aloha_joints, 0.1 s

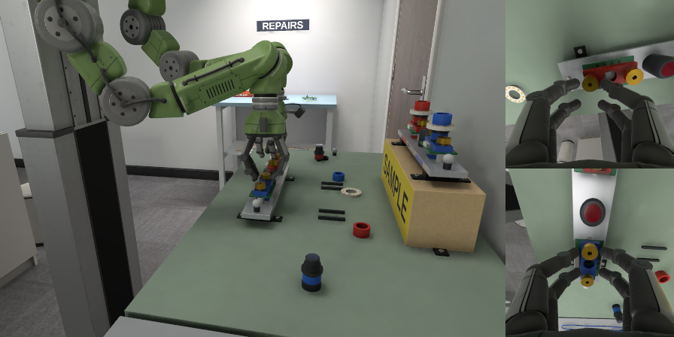R joints -24 2 16 92 115 146 137, 441 -69 87, 1 -12 -99, 99 10 0, 30, tips 18 -23 147, 18 23 147, -18 22 146, -18 -22 147. L joints -13 -26 62 64 134 129 -135, 422 120 85, -5 1 -100, -20 -98 0, 29, tips 19 23 146, 18 -23 146, -18 -21 146, -18 21 146. Torso joints 818. Base. Camera 589 -826 366, -22 92 -33, 97 22 -2
[-0.225, -0.453, 1.079, 1.123, 2.331, 2.251, -2.358, 0.23, 0.019, 0.023, 0.146, 0.018, -0.023, 0.146, -0.018, -0.021, 0.146, -0.018, 0.021, 0.146, -0.420, 0.028, 0.284, 1.606, 1.999, 2.543, 2.398, 0.24, 0.018, -0.023, 0.147, 0.018, 0.023, 0.147, -0.018, 0.022, 0.146, -0.018, -0.022, 0.147, 0.818, 0.000, 0.000, 0.000]

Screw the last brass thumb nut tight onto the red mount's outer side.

[-0.222, -0.393, 1.004, 1.157, 2.323, 2.317, -1.908, 0.23, 0.019, 0.023, 0.146, 0.018, -0.023, 0.146, -0.018, -0.022, 0.147, -0.018, 0.022, 0.146, -0.418, -0.008, 0.316, 1.611, 2.092, 2.421, 1.969, 0.24, 0.018, -0.023, 0.147, 0.018, 0.023, 0.147, -0.018, 0.022, 0.146, -0.018, -0.021, 0.146, 0.818, 0.000, 0.000, 0.000]
